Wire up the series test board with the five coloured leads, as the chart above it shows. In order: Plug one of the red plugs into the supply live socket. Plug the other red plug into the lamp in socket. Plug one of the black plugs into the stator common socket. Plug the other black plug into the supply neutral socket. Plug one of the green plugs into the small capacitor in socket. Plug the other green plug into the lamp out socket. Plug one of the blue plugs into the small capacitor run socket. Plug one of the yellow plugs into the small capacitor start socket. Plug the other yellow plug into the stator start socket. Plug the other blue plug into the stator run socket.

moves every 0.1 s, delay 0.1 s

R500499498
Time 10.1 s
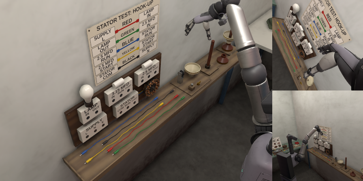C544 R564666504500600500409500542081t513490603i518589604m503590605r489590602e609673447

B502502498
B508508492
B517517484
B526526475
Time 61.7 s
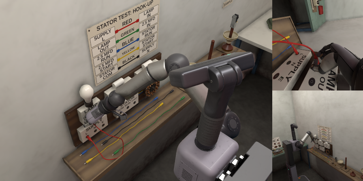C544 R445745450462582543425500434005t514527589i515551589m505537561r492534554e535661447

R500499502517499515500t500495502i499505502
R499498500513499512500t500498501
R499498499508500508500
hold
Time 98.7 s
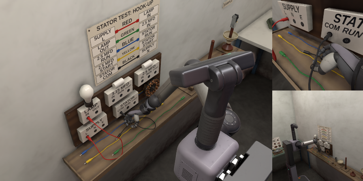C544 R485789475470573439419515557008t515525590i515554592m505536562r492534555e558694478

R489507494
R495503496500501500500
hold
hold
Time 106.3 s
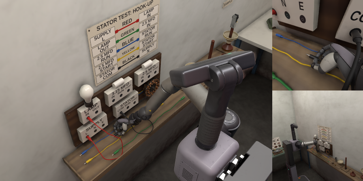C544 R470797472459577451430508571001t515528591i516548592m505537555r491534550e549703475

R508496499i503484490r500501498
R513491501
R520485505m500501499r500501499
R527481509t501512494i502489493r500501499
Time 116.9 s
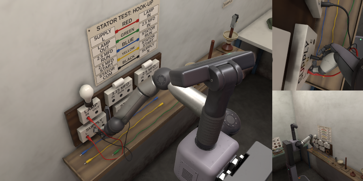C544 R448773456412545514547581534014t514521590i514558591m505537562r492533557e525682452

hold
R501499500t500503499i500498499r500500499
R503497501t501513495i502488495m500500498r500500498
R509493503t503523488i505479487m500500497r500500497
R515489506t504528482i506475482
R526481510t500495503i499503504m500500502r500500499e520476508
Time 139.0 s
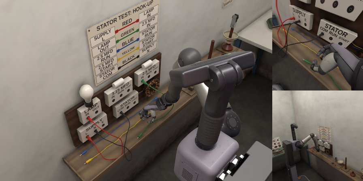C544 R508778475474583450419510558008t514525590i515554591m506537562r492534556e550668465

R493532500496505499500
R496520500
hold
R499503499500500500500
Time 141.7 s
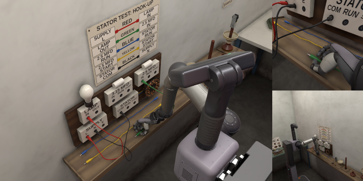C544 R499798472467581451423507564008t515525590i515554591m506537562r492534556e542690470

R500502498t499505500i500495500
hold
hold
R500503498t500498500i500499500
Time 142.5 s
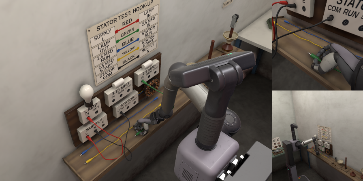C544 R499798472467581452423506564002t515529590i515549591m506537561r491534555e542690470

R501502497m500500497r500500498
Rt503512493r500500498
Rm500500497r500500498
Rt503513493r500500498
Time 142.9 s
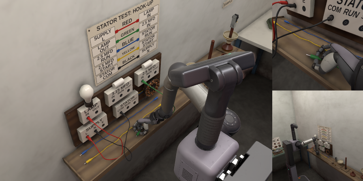C544 R499798472467581452423506564000t513529590i518548591m506537557r491534552e542690470

hold
Ri500488493m500500498r500501498
hold
hold
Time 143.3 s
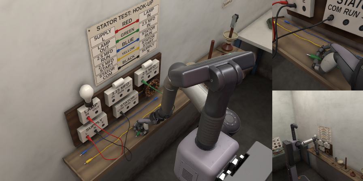C544 R499798472467581452423507564000t513530590i517548591m506537555r491534550e542690470

Rm500501498r500501498
R502501498t503515492i503485491
R502498498t503516491r500501498
R502493498
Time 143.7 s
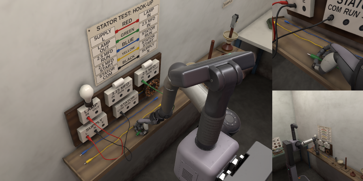C544 R499798472467581452423507564001t513530590i515548591m506538553r491536548e542690470

R501484499499500501500
R501471500499502503500t503513493i502487492
R502458500498505508500t502508496i501491495
R502450499496508513500t502507497i501492496
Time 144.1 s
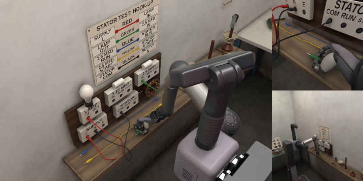C544 R499792472465580451424506564001t513530590i516548592m506538552r491536547e545683470

R501451497494513519500
R499457494493516522500t502508496
R497464492492520523500t502510495i502490494
R495469491491522523500t502512494i502489493
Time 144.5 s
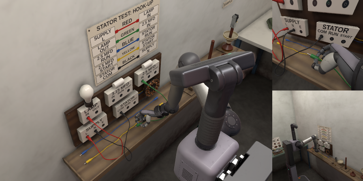C544 R499776471442567453434496575001t514529590i516548592m506538552r491536547e555678472

R494471491490524521500t502508496i501492495
R494473490490525519500i501493496
R494474490489526517500
R492475489488527514500
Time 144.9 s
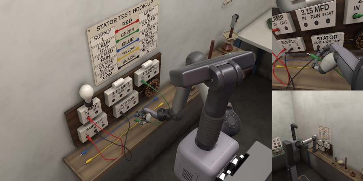C544 R496767469419547465456492589001t514529590i515548592m506538552r491536547e561680475

R490476488486528511500
R487477487485528508500
R485479486484527506500
R483480486483527503500
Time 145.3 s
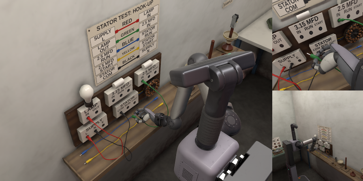C544 R493758467406531487488502599001t514529590i516548592m506538552r491536547e562683476

R481482485481526500500
R478483485479525498500
R476484484477523496500t501508496i500492495
R474485483476521493500t501510495i501490494
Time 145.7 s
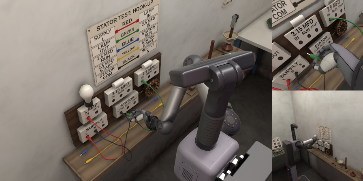C544 R487751463405529511518523596001t514529590i516548592m506538552r491536547e557684475

R472486483474518491500t502512494i502489493
R470487483473515490500t502513493i503487492
R469488484471512490500t503515492i503486491
R468489485470509489500t503516491i504485490
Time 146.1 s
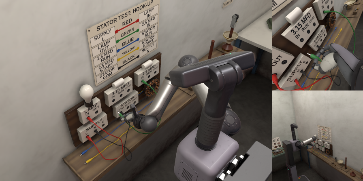C544 R478747458412542522541546578001t514529590i515548592m506538552r491536547e551682473

R466490489469506489500
R464492493470503489500
R464495499473500491500
R469498503479499493500
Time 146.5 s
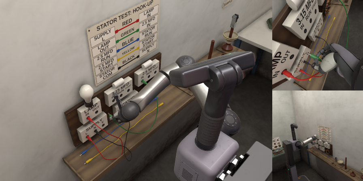C544 R465744454421561509556565552001t514530590i515548592m506538552r491536547e547683471

R477500504485498496500
R486500503491499498500
R493499501t502513493i503487492
Rt501508496i502491495
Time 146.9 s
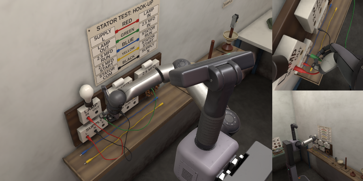C544 R458744455424565497559570541001t514530590i515548592m506538552r491536547e544686470

Rt501507497i502492496
R500500499
hold
hold
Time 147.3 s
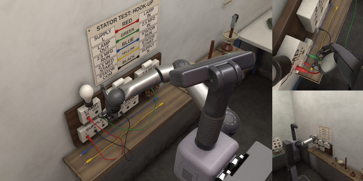C544 R457744455424565496559570540001t513529590i517548592m506538552r491536547e544686470

hold
R499499501499498499500t502508496
R497499504498496498500
R495499506498496498500t502509496i500491495
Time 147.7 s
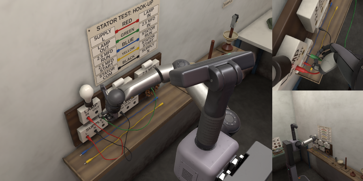C544 R457744455425566496559570541001t513529590i517548592m506538552r491536547e544686470

R495499506498497499500
R495499504
hold
R498499500
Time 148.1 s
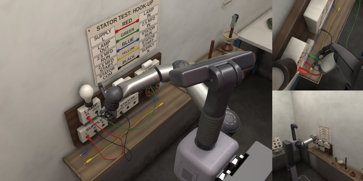C544 R455744457426567491558570541001t513529590i515548592m506538552r491536547e544687470

Rt502510495
Rt502509496
Rt502510495i502490494
Rt502512494i502488493
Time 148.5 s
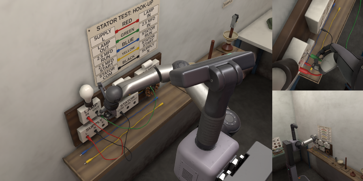C544 R455744457426567491558570541001t513530590i515548592m506538552r491536547e543687470

Rt503514492i503486491
Rt503516491i503485490
Rt502512494i500488493
Rt502508496i501491495
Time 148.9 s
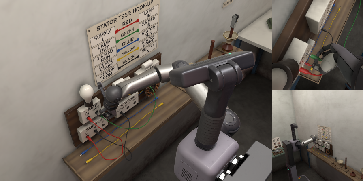C544 R455744457426567491558570541001t513530590i516548592m506538552r491536547e543687470

R502500497
R503499496
R504499495
R503499496
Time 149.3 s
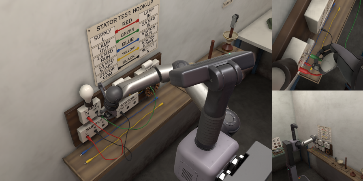C544 R455744457426567491558570541001t513529590i516548592m506538552r491536547e544687470

hold
hold
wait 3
R500501499
R499502499
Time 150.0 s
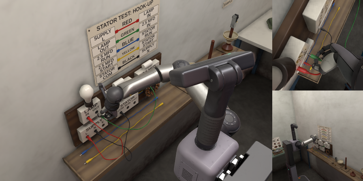C544 R456744456426567491558570541001t513529590i516548592m506538552r491536547e544687470

R497502501
R496501502
hold
R498500501
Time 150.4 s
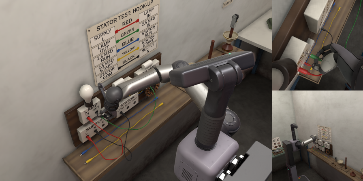C544 R455745457426567491558570541001t513529590i516548592m506538552r491536547e543688470

Rt503510495
hold
Rt504511494i502489493
Rt503513493i502487492
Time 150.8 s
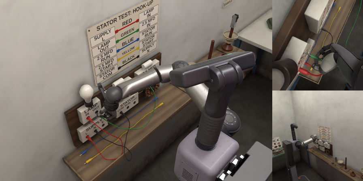C544 R455745457426567491558570541001t513529590i515548592m506538552r491536547e543688470

Rt504515492i503486491
Rt504517490i504484489
Rt504518489i504483488
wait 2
R501499498
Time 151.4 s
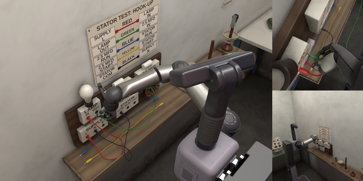C544 R455745457426567491558570541001t513530590i515548592m506538552r491536547e543688470

R502499497
R503499496t504517490i504484489
R503500496t503512493i503488492
Rt502508496i502492495r500500499
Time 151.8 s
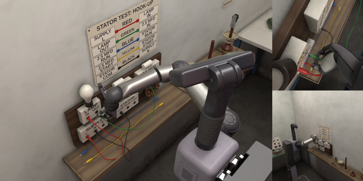C544 R455745457426567491558570541001t514530590i515548592m506538552r491536547e544687470

Rt501508496
hold
hold
hold
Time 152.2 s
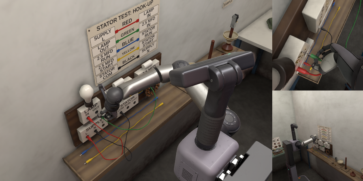C544 R456745456426567491558570541001t514529590i517548592m506538552r491536546e544687470

R499499498498498498500
R498500498496496497500
R497500500496496497500
R496500501497497498500
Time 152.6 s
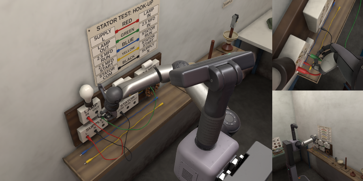C544 R455745456427568488559570541001t513529590i517548592m506538552r491536546e543688470

R497500502
R498500501
hold
Rt503510495i501490494r500500501
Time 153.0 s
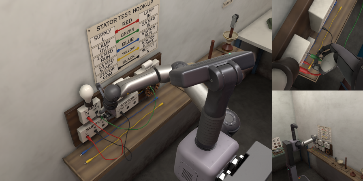C544 R454745457429568485559570540001t513530590i517548592m506538552r491536546e543689470

Rt503512494i501488493
Rt503514492i501486491
Rt504516491i501485490
Rt505517490i502483489
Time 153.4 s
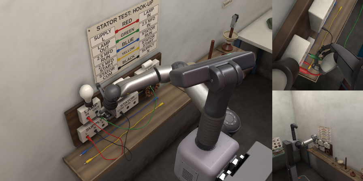C544 R454745457429568485559570540001t512530590i517548592m506538552r491536547e543689470

Rt505518489i503483488
hold
hold
R501499498
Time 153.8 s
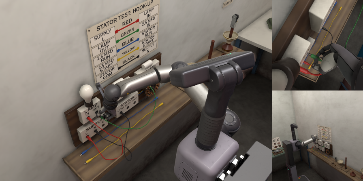C544 R454745457429568485559570540001t513530590i515548592m506538552r491536547e543689470

R502499497
R503499496t504517490
R503500496t503513493i503487492r500500499
Rt502508496i502492495
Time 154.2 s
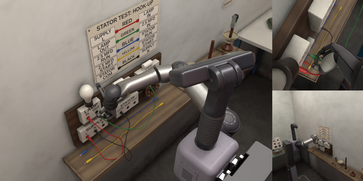C544 R455745456429568485559570540001t514530590i516548592m506538552r491536547e543689470

hold
hold
Ri500491495r500500501
hold
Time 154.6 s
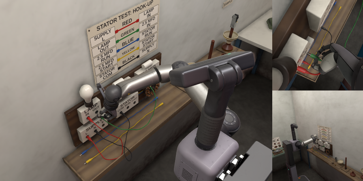C544 R455746456429568485559570540001t514529590i517548592m506538552r491536546e543688470

hold
R500497499
R500496500
R499495502
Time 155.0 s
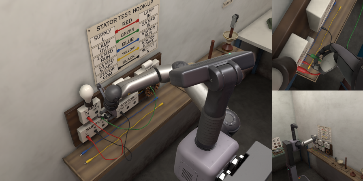C544 R455746456429568485559570540001t514529590i515548592m506538552r491536547e543688470

R498497503
R498498502
R498499501
hold
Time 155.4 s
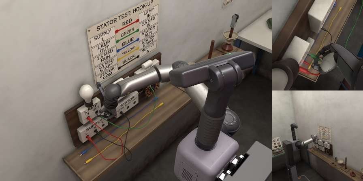C544 R455745457429568485559570540001t514529590i515548592m506538552r491536547e543688470

R499499500
Rt501510495i502490494
Rt502512494i503488493
Rt502514492i503486491
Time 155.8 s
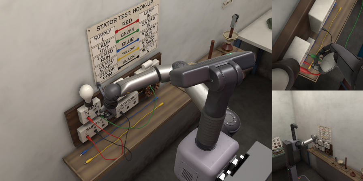C544 R455744457429568485559570540001t514530590i515548592m506538552r491536547e543688470

Rt502516491i503485489
Rt503517490i504483488
Rt503518489
hold
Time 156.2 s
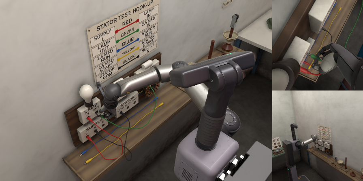C544 R455744457429568485559570540001t513530590i516548592m506538552r491536547e543688470

R501500498t503516491i503484489
R502500497t504518489i504482487
R503500496t503517490i503483488
R503499496t502512494i502487492r500500499
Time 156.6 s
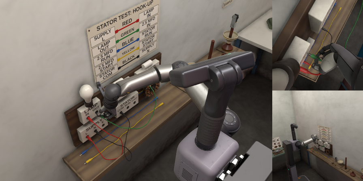C544 R455745457429568485559570540001t513530590i516548592m506538552r491536547e543688470

Rt501508496i501491495
Rt502508496
R501499498
hold
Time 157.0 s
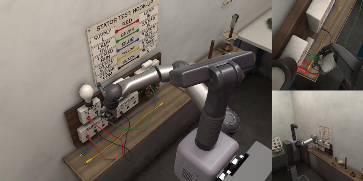C544 R456744456429568485559570540001t513529590i515548592m506538552r491536546e544688471

hold
hold
R499501499
R498503500501499500500
R497504501
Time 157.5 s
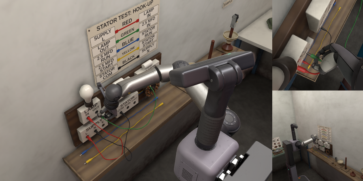C544 R456745456429568485559570540001t513529590i515548592m506538552r491536546e544688470

R497503502
R497501502
R497500501
hold
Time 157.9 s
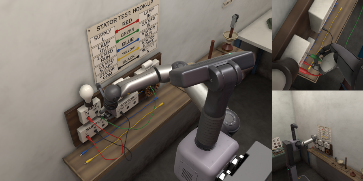C544 R455746457429569485558570541001t513529590i515548592m506538552r491536546e543689470

Rt501510495i502489493r500500501
Rt502512494i503488492
Rt502514493i502486491
Rt504516491i501485489
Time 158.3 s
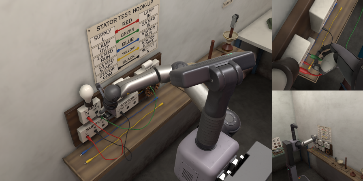C544 R454746457429569485558570541001t512530590i518548592m506538552r491536547e543689470

Rt504517490i503483488
Rt505518489
Ri504482487
hold
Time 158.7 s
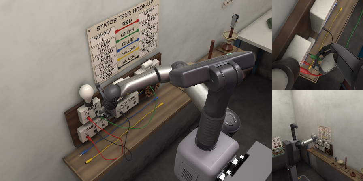C544 R454746457429568485558570541001t512530590i516548592m506538552r491536547e543689470

hold
R499500501
R498500501
R498500502
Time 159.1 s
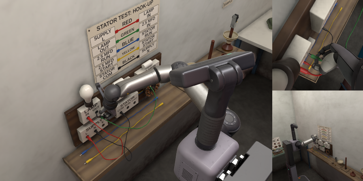C544 R454746457429569485558570541001t512530590i515548592m506538552r491536547e543689470

R497500502
hold
hold
R498500502
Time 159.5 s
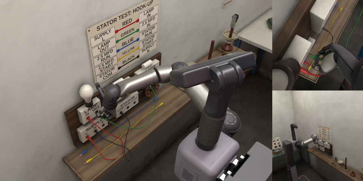C544 R454746457429569485558570541000t512530590i515548592m506538552r491536547e542689470

R499500501
R500500500
R501500498
R503500496
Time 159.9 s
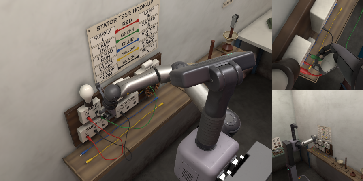C544 R454746457429568485558570541001t512530590i515548592m506538552r491536547e543689470

R503499496
R503499496t503514493i503486491
R502499496t502509496i502490494r500500499
Rt502508496i502491495
